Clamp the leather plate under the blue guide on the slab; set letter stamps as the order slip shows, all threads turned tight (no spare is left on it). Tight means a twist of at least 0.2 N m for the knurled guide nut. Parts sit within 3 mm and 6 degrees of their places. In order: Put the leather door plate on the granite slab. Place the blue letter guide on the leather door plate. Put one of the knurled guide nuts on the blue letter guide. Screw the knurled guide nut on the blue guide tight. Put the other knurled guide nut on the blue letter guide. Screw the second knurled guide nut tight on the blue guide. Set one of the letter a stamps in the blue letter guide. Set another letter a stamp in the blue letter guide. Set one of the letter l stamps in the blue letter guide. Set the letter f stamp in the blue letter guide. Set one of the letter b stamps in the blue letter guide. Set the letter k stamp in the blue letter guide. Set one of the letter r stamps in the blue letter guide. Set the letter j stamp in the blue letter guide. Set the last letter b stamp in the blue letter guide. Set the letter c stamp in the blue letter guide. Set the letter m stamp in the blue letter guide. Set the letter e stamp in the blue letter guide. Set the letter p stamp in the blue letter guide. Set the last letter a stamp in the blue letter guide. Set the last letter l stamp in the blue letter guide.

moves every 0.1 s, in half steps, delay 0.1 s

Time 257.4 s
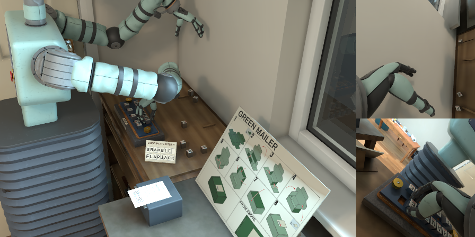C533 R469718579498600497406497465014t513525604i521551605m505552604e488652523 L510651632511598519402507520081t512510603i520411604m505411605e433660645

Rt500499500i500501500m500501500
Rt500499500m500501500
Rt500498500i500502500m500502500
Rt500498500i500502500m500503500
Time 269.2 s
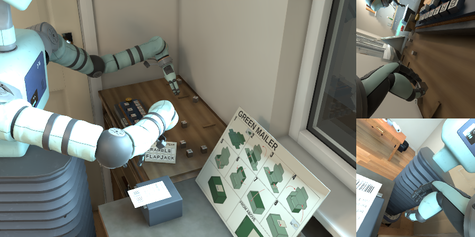C533 R464707498497600498400497503030t512518604i521561606m505561605e462645437 L495715631534594509476499597014t513475604i520449606m506448605e414680619

L421476423498578502500
L421476425498576502500
L421478425498576502500
L423480423498576502500e482482522
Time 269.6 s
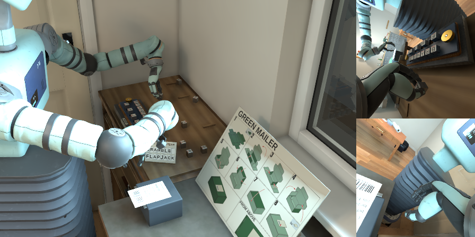C533 R464707498497600498400497503030t512518604i521561606m505561605e462645437 L478711614533594490533499595014t513475604i520449606m506448605e405680623

L423480423498578502500e488472524
L425486423498576502500e495458534
L428496428498570502500e502458529
L444502445498554502500e507472517
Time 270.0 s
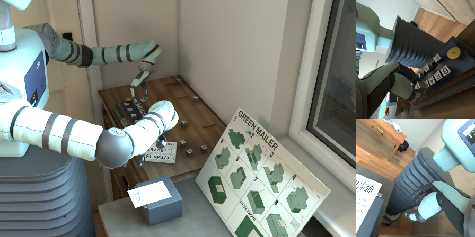C533 R464707498497600498400497503030t512518604i521561606m505561605e462645437 L461708597522594474578499562014t513475604i520449606m506448605e401674629

L462508462498538502500e509484507
L479524480498520502500
L493532493
L496522497
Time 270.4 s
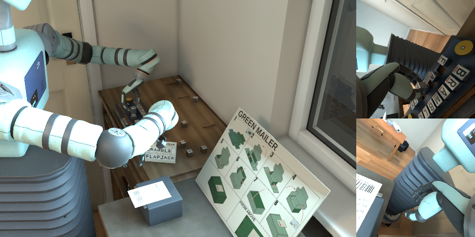C533 R464707498497600498400497503030t512518604i521561606m505561605e462645437 L454712590515594469591500542014t513475604i520449606m506448605e402671631

hold
hold
hold
hold
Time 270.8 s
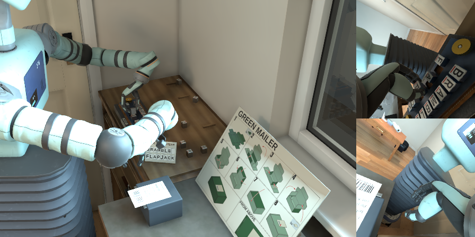C533 R464707498497600498400497503030t512518604i521561606m505561605e462645437 L454714590515594468591500542014t513475604i520449605m506449605e401672630

hold
hold
L501502496e507490505
Le511466518
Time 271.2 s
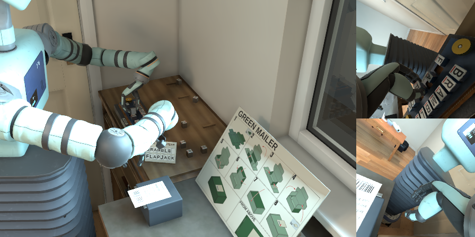C533 R464707498497600498400497503030t512518604i521561606m505561605e462645437 L454714590515594468591500542014t513475604i519449605m506449605e401672630

Le516446525
L501502496500500500500e520438525
Le523436522
Le526436516
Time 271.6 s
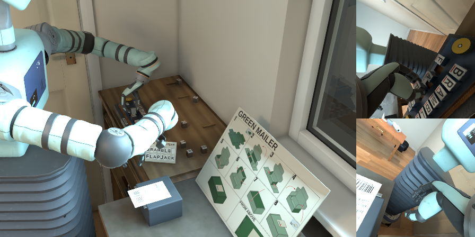C533 R464707498497600498400497503030t512518604i521561606m505561605e462645437 L454714590514594468591500542014t513475604i520449605m506449605e404661635

Le527440510
Le521454505
hold
hold
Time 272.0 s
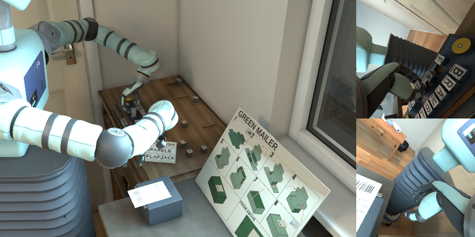C533 R464707498497600498400497503030t512518604i521561606m505561605e462645437 L454714590514594468591500542014t513475604i520449605m506449605e409648638

hold
L499484496
L499472496
L499478496
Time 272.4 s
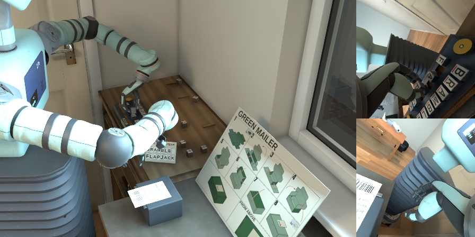C533 R464707498497600498400497503030t512518604i521561606m505561605e462645437 L454712590514594468591500542014t513475604i520449606m506449605e409647639

L496494497502500498500
L496514497
L496528497500500500500
L498520500
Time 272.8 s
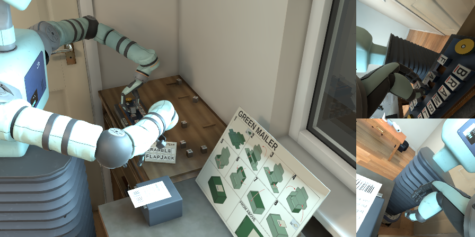C533 R464707498497600498400497503030t512518604i521561606m505561605e462645437 L454713589515594469591500542014t513475604i520449605m506449605e408646639

hold
Lt500484495i500508497m499507497
hold
hold
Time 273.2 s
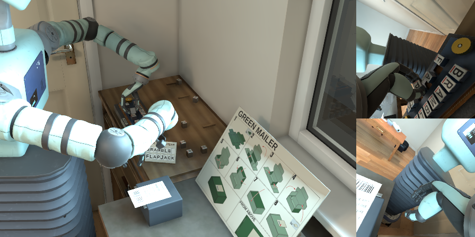C533 R464707498497600498400497503030t512518604i521561606m505561605e462645437 L454715590515594469591500542014t513475604i520449605m506449605e408648638

hold
hold
L499484496
L499468496
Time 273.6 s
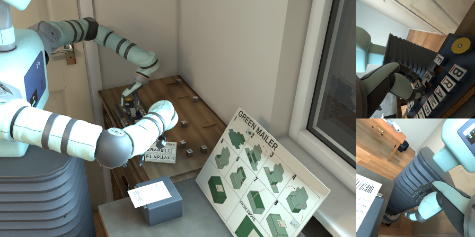C533 R464707498497600498400497503030t512518604i521561606m505561605e462645437 L454714590515594469591500542014t513475604i521449605m505448605e408648638

L501474496
L498492498502502500500
L498512498t502483495i498507498
L498526500
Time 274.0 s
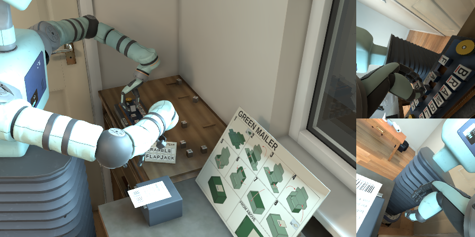C533 R464707498497600498400497503030t512518604i521561606m505561605e462645437 L454712589514594470591499541014t512475604i521449605m505448605e409646639

L498520500
hold
hold
hold
